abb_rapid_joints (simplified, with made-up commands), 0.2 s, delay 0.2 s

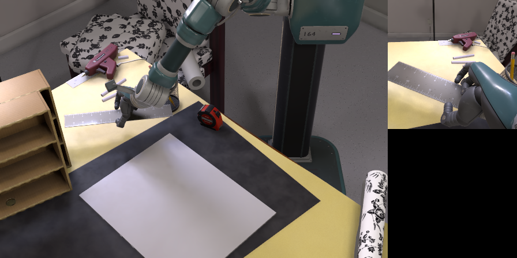R joints 128 16 140 104 -37 39 -10, 311 -574 68, 10 -45 -89, -98 -22 0, 28, tips 17 18 108, 16 77 108, 7 45 63, -10 42 56, -22 42 51. Torso joints 566. Camera 1496 -276 1209, -70 -5 -71, -4 100 -3
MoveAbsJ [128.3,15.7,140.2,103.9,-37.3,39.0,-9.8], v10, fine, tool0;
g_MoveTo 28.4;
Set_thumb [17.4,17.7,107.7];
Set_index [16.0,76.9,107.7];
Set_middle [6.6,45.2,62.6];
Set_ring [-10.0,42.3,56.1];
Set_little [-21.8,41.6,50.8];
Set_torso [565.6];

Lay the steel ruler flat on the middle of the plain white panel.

MoveAbsJ [129.5,2.6,147.2,109.7,-33.6,39.1,-8.9], v300, fine, tool0;
g_MoveTo 13.1;
Set_thumb [17.8,31.3,103.7];
Set_index [18.0,63.1,102.6];
Set_middle [6.6,44.5,63.1];
Set_ring [-10.5,41.8,56.7];
Set_little [-21.5,41.6,50.7];
Set_torso [567.0];
